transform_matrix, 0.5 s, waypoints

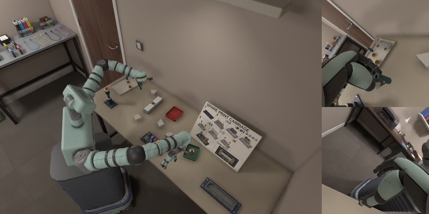R 523 -308 180, 0 0 -100, -95 -30 0, 63, tips 13 2 105, 18 77 106, 3 77 105. L 504 438 168, 0 0 -100, 15 -99 0, 8, tips 14 -27 104, 18 -48 105, 4 -47 106. Base. Camera 329 -839 1314, 18 65 -74, 96 -28 -1
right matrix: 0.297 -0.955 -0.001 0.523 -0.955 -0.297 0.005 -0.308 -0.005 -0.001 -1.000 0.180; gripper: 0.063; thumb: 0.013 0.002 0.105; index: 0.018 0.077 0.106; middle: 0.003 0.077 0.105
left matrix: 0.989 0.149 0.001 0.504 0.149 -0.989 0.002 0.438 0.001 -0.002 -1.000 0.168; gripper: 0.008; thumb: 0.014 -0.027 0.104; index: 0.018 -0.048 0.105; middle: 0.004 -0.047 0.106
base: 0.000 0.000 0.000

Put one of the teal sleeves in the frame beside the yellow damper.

right matrix: 0.297 -0.955 -0.001 0.522 -0.955 -0.297 0.006 -0.309 -0.006 -0.001 -1.000 0.180; thumb: 0.013 0.001 0.105; index: 0.018 0.077 0.105
left matrix: 0.952 -0.306 -0.003 0.534 -0.306 -0.952 -0.007 0.249 0.000 0.008 -1.000 0.169; gripper: 0.000; thumb: 0.014 -0.037 0.101; index: 0.017 -0.043 0.103; middle: 0.004 -0.043 0.104
